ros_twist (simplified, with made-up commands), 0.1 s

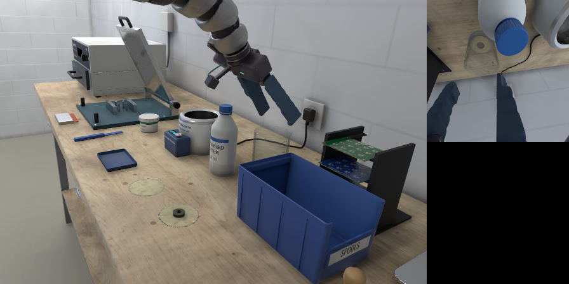R 904 141 174, 59 8 -80, -8 100 4, 100. Camera 321 -526 416, 50 79 -37, 85 -52 4

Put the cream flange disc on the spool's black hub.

twist: {linear: {x: -0.092, y: 0.008, z: 0.135}, angular: {x: 0.32, y: 0.25, z: -0.47}}
gripper: {position: 0.100}
